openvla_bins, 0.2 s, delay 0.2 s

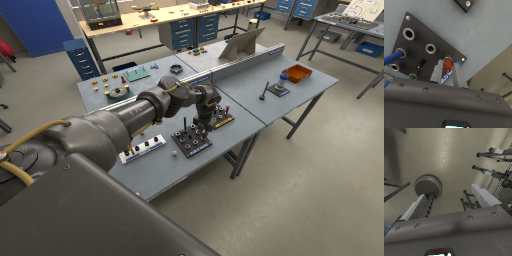R 603 303 271, 0 66 75, 85 39 -35, 110. L 64 35 914, 0 66 75, 85 40 -35, 24. Base. Head 32 49. Camera 777, 0 -66 -75

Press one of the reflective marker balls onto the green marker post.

128 128 128 128 128 128 255 109 120 102 128 121 120 103 128 128 128 128 128
